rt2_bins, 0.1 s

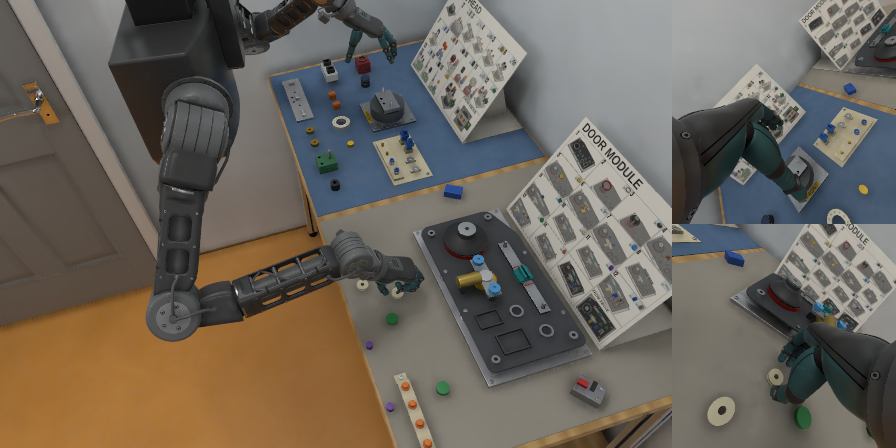R 392 -334 31, 0 0 -100, 98 18 0, 40, tips 15 19 124, 24 74 126, 6 74 126, -10 40 66. L 417 252 254, 0 -1 -100, -98 20 0, 96, tips 15 12 123, 21 -106 124, 4 -106 125, -13 -107 122. Base. Camera 264 -1008 1097, 0 64 -77, 99 -10 -8

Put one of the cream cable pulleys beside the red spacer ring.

0 128 128 126 128 128 128 146 128 128 128 128 128 128 128 128 128 128 128 128 128 128 128 128 128 128 0 128 128 128 128 128 128 128 128 128 128 128 128 128 128 128
